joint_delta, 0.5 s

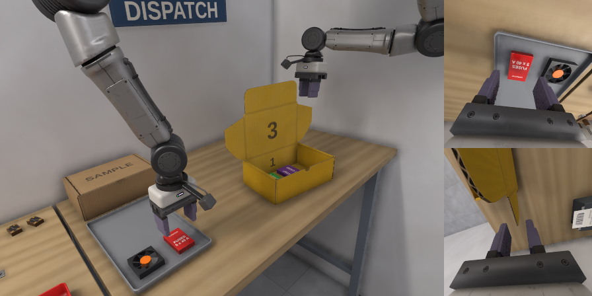R joints 16 32 -65 117 36 -92 -59, 256 -95 1100, -13 8 -99, 79 61 -6, 30. L joints -61 23 -27 83 -41 -25 120, -217 266 920, 3 4 -100, -76 65 0, 63. Torso joints 737. Base. Camera -725 72 1321, 91 14 -39, 12 -99 -6

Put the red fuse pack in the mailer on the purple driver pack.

R500500500500500500500500 L549463517403473550508491 B500500500
